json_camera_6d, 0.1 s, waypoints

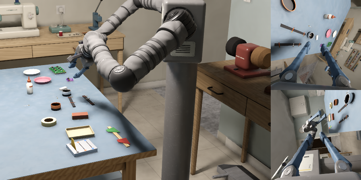R -217 -221 2130, -4 35 -94, -2 94 35, 30. L -288 -93 1944, -46 46 76, -44 -86 26, 40. Camera 765, 2 -93 -36
{"right": {"position": [-0.217, -0.221, 2.130], "rotation": [-0.999, -0.030, 0.031, -0.017, 0.937, 0.350], "gripper": 0.030}, "left": {"position": [-0.288, -0.093, 1.944], "rotation": [-0.775, 0.216, -0.594, -0.436, -0.863, 0.256], "gripper": 0.040}}

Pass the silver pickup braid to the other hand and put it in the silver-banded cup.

{"done": true}
